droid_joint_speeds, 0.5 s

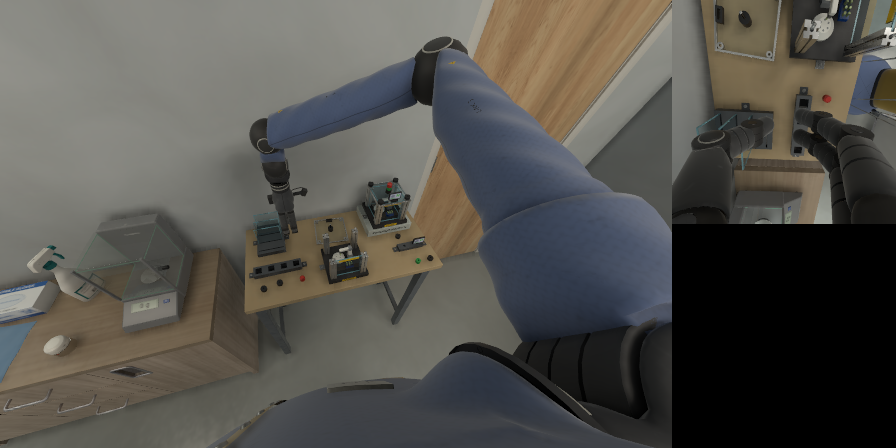R joints 99 17 -113 98 -70 6 -10, 739 7 204, -2 -1 -100, -100 0 2, 26, tips 0 -25 177, 15 23 178, -15 23 178. Torso joints 892. Base. Head -14 48. Camera 135 -24 856, 64 -16 -75, -25 -97 0

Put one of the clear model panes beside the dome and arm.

[-0.10, -0.37, -0.04, -0.59, 0.03, 0.10, -0.17, 0.83, 0.000, 0.000, 0.000, 0.000, 0.000, 0.000, 0.000, 0.000, 0.000, 0.000, 0.000, 0.000, 0.000, 0.00, 0.00]
